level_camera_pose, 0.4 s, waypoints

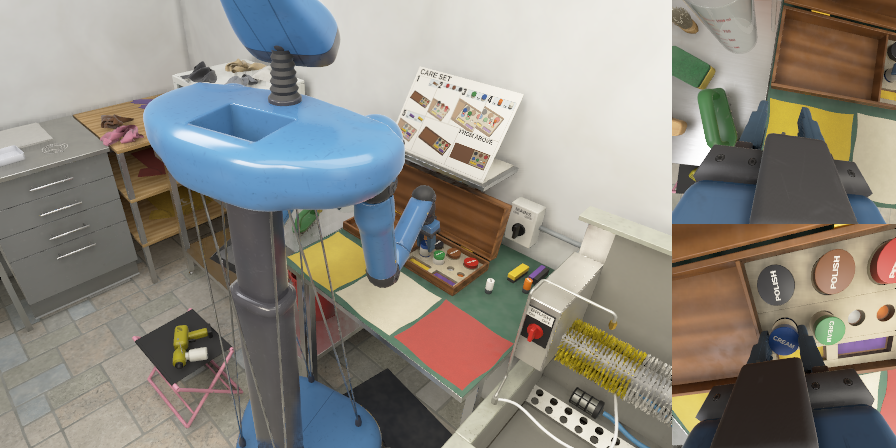R 322 1029 1405, 15 98 13, 67 0 -74, 39. L -6 922 1523, 42 83 37, 67 0 -75, 44. Base. Camera 1949, 0 56 83, 100 0 0
R581757601515598513567500426039 L498731631542583537567500425044 B500500500

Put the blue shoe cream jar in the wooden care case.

R580758601515598513567500426033
